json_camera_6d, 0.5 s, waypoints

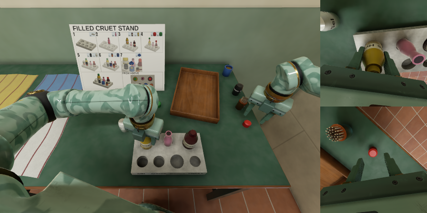R 371 38 556, 0 62 79, 78 49 -39, 51. L -49 115 499, 0 62 78, 95 25 -20, 45. Base. Head 19 52. Camera 1333, 0 -62 -79
{"right": {"position": [0.371, 0.038, 0.556], "rotation": [0.623, -0.615, 0.482, 0.782, 0.490, -0.386], "gripper": 0.051}, "left": {"position": [-0.049, 0.115, 0.499], "rotation": [0.318, -0.744, 0.588, 0.948, 0.249, -0.197], "gripper": 0.045}, "base": [0.000, 0.000, 0.000], "head": [0.334, 0.906]}

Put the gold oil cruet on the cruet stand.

{"right": {"position": [0.372, 0.038, 0.555], "rotation": [0.623, -0.615, 0.482, 0.782, 0.489, -0.386], "gripper": 0.051}, "left": {"position": [-0.049, 0.119, 0.504], "rotation": [0.318, -0.745, 0.586, 0.948, 0.253, -0.192], "gripper": 0.039}, "base": [0.000, 0.000, 0.000], "head": [0.335, 0.906]}
